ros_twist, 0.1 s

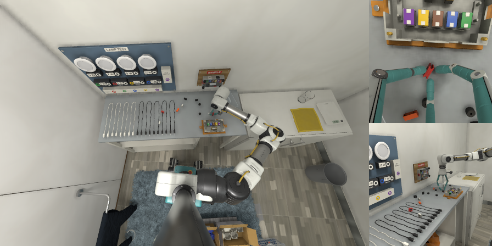R 584 -183 28, 0 0 -100, 31 95 0, 20, tips 0 -16 200, 15 9 200, -15 8 200. Base. Camera 109 5 1041, 34 4 -94, 10 -99 0

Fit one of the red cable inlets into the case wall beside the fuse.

twist: {linear: {x: 0.000, y: 0.000, z: 0.000}, angular: {x: 0.00, y: 0.00, z: 0.00}}
gripper: {position: 0.011}
thumb: {thumb_x: 0.000, thumb_y: 0.035, thumb_z: 0.000}
index: {index_x: -0.025, index_y: -0.015, index_z: 0.000}
middle: {middle_x: 0.025, middle_y: -0.015, middle_z: 0.000}
cmd_vel: {linear: {x: 0.000, y: 0.000}, angular: {z: 0.00}}
